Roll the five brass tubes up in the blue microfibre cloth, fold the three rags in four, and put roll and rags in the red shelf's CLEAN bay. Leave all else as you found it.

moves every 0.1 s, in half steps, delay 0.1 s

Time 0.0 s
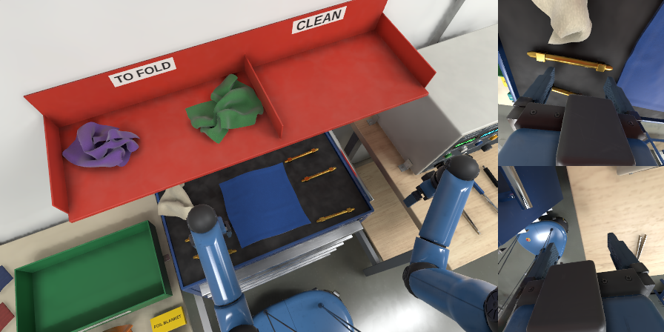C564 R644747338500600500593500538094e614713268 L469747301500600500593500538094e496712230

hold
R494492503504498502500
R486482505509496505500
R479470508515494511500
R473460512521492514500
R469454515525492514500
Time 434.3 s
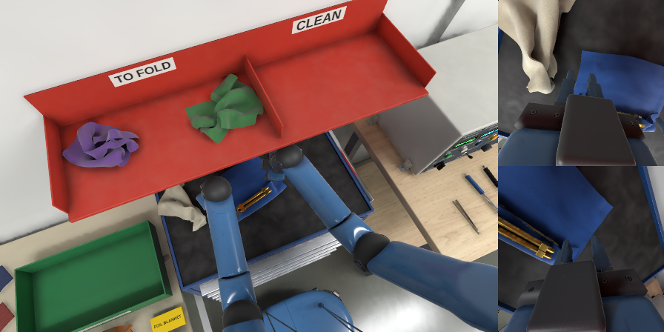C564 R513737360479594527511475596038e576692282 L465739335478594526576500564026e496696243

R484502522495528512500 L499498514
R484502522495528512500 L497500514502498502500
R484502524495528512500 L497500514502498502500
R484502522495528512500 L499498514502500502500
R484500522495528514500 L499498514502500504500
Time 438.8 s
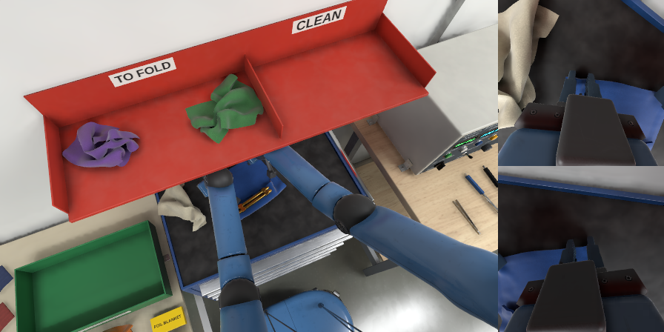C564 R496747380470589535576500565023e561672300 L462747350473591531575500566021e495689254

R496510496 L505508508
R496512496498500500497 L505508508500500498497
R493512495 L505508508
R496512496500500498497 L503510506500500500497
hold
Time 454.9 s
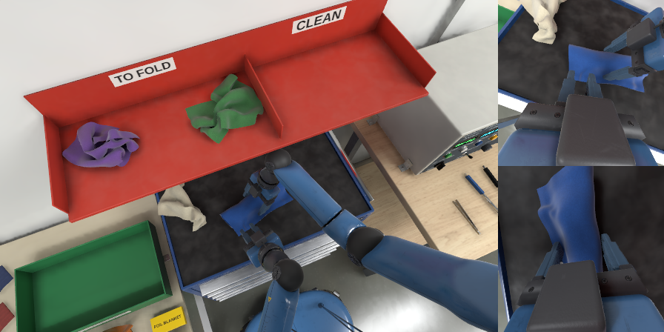C564 R502746332470593478440500580073e572688285 L497729305456564563581500558024e502703192

hold
R500500500500500500497
hold
R500498498500500500497
hold
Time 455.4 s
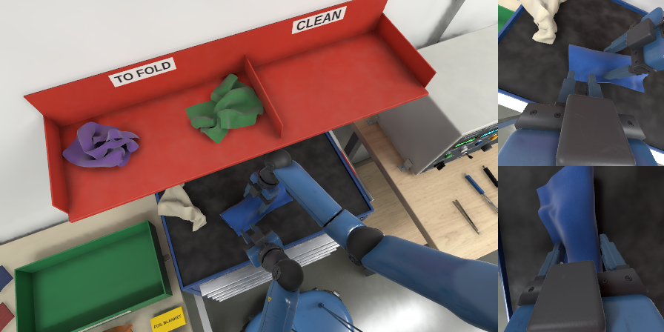C564 R502746332470593478440500580064e572688285 L497729305456564563581500558024e502703192

R502500500500500500497
hold
R500500500500500500497
hold
R500500500500500500497
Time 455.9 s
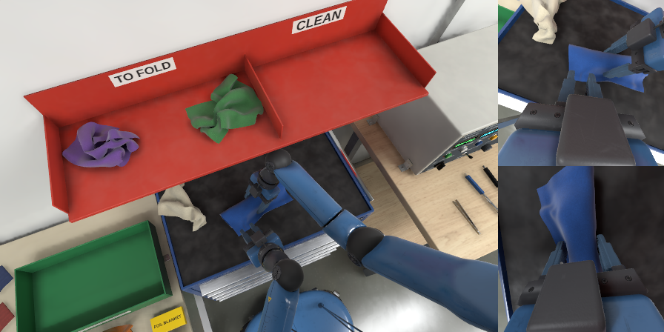C564 R502746332470593478440500580059e572688285 L497729305456564563581500558024e502703192

hold
R500498500500500500497
hold
R500500498500500500497
hold
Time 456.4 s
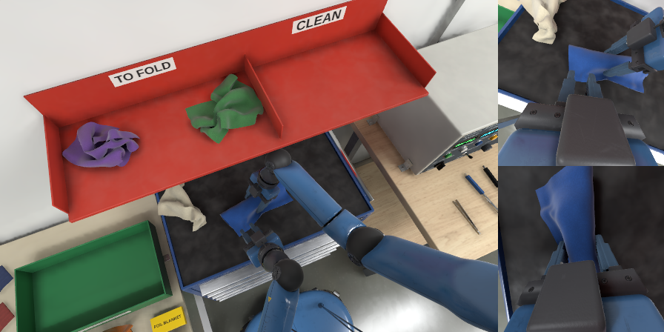C564 R502746332470593478440500580050e572688285 L497729305456564563581500558024e502703192

R500500500500500500497
hold
R502500500500500500497
hold
R500500498500500500497
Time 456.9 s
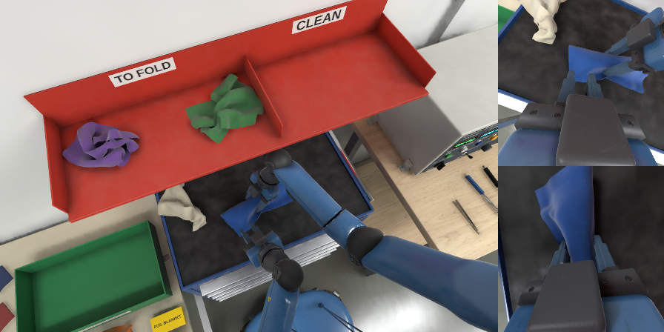C564 R502746332470593478440499580046e572688285 L497729305456564563581500558024e502703192

hold
R500498500500500498497
hold
R500500500500500500497
hold
R502500498500500500497
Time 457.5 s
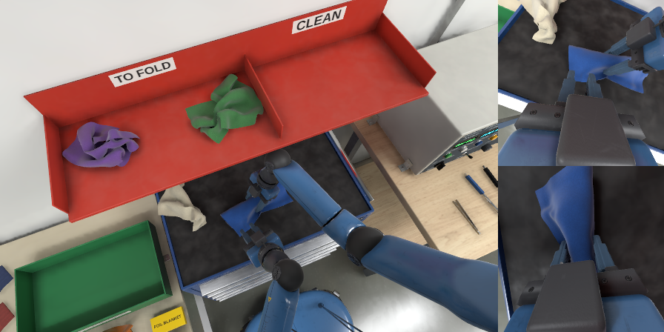C564 R502746332470593478440500580045e571688285 L497729305456564563581500558024e502703192

hold
R500500500
hold
R500500500500500500492
hold
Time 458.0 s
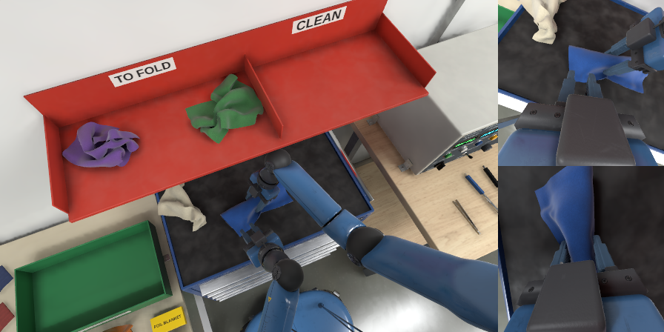C564 R502746332470593478440500580045e572688285 L497729305456564563581500558024e502703192

hold
hold
R500500500500500500492
hold
hold
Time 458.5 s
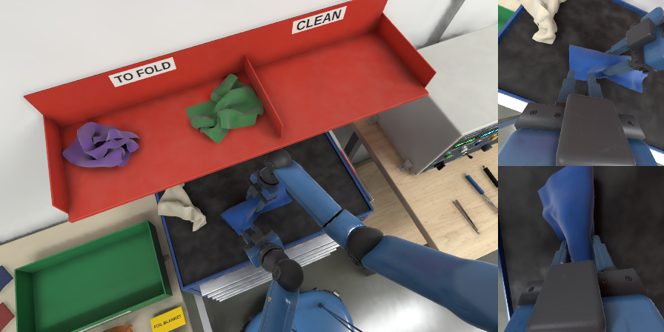C564 R502746332470593478440500580043e572688285 L497729305456564563581500558024e502703192

R500496500
R502492500
R502488498
R502484498500500500492
R502482500
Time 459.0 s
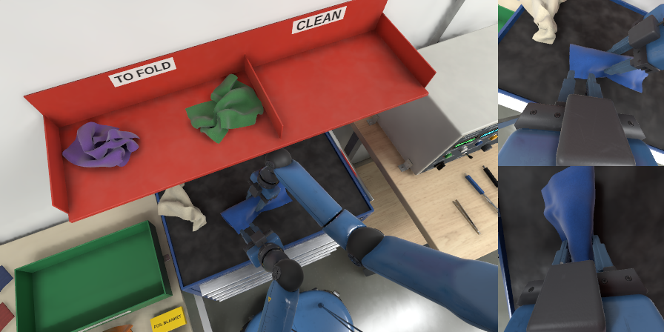C564 R502744332470593478440500580041e572689284 L497729305456564563581500558024e502703192

R502482500498500500492
R502480500
R502480500500500500492
R500484500
R500488500500498500492
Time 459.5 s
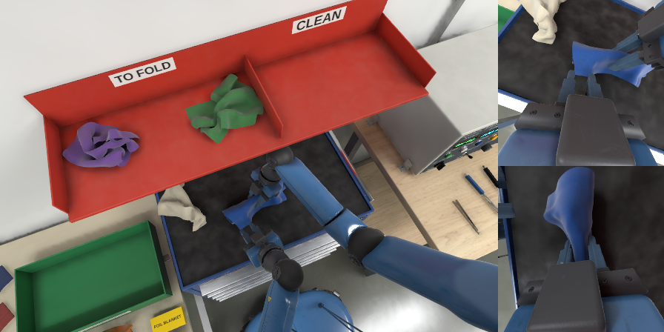C564 R503740332470593477440500580028e572689284 L497729305456564563582500558024e502703192

R500490500
R500494500500500500500
hold
R502498500500500500492
hold
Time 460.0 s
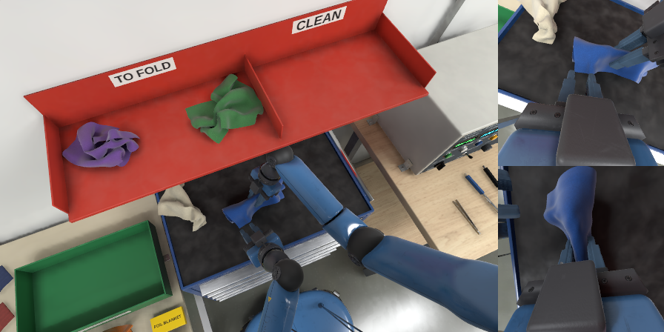C564 R502738332470593477439500579026e572689284 L497729305456564563581500558024e502703192

R500498498
hold
hold
hold
hold
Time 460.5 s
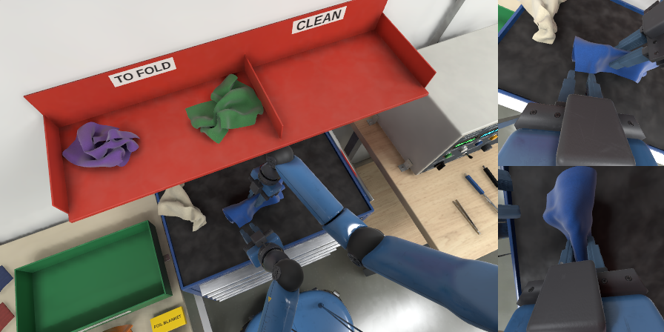C564 R502738331470593477439500579025e572689284 L497729305456564563581500558024e502703192

hold
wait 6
R506496499502504498500
R512492499503510494500
R518490498507516489500
R522490502507518489500
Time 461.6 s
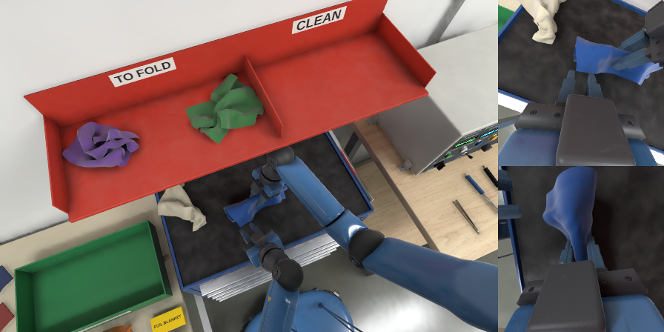C564 R504737332472594481444500583025e573689283 L497729305456564563581500558024e502703192

R524492504503522494500
R527496508502524498500
R529498509500524500500
R529496511500526500500
R531498509500526500500
